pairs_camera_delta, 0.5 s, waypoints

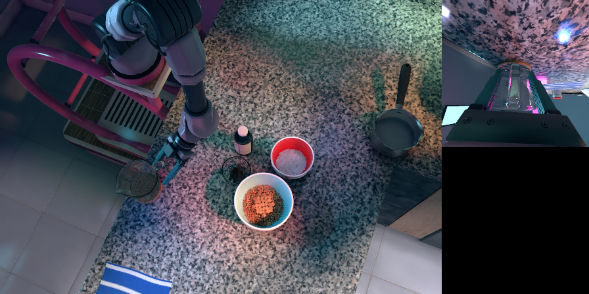R -186 81 1365, -52 65 55, 56 75 -35, 56. Camera 1327, -8 -36 -93

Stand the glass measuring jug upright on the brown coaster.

position x=+24 y=-37 z=-43 rotation rx=+0.6 ry=-0.2 rz=+0.0
